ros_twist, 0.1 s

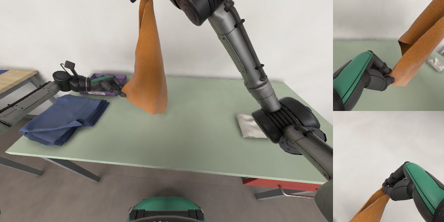R 565 56 1297, 78 42 -47, 42 21 88, 0, tips 16 41 124, 22 51 126, 4 51 126, -11 42 119, -28 49 109. L 552 196 974, -27 -80 -54, -93 36 -7, 0, tips 16 -38 124, 21 -50 125, 3 -46 125, -12 -47 121, -28 -49 110. Base. Head 0 40. Camera 139 0 1296, 68 0 -73, 0 -100 0

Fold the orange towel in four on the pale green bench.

right_twist: {linear: {x: -0.022, y: -0.115, z: -0.024}, angular: {x: -0.02, y: 0.13, z: -0.21}}
right_gripper: {position: 0.000}
right_thumb: {thumb_x: 0.000, thumb_y: 0.000, thumb_z: 0.000}
right_index: {index_x: 0.000, index_y: 0.000, index_z: 0.000}
right_middle: {middle_x: 0.000, middle_y: 0.000, middle_z: 0.000}
right_ring: {ring_x: 0.000, ring_y: 0.000, ring_z: 0.000}
right_little: {little_x: 0.000, little_y: 0.000, little_z: 0.000}
left_twist: {linear: {x: -0.007, y: -0.003, z: 0.059}, angular: {x: 0.20, y: -0.27, z: 0.10}}
left_gripper: {position: 0.000}
left_thumb: {thumb_x: 0.000, thumb_y: 0.000, thumb_z: 0.000}
left_index: {index_x: 0.000, index_y: 0.000, index_z: 0.000}
left_middle: {middle_x: 0.000, middle_y: 0.000, middle_z: 0.000}
left_ring: {ring_x: 0.000, ring_y: 0.000, ring_z: 0.000}
left_little: {little_x: 0.000, little_y: 0.000, little_z: 0.000}
cmd_vel: {linear: {x: 0.000, y: 0.000}, angular: {z: 0.00}}
head: {pan: 0.00, tilt: 0.00}
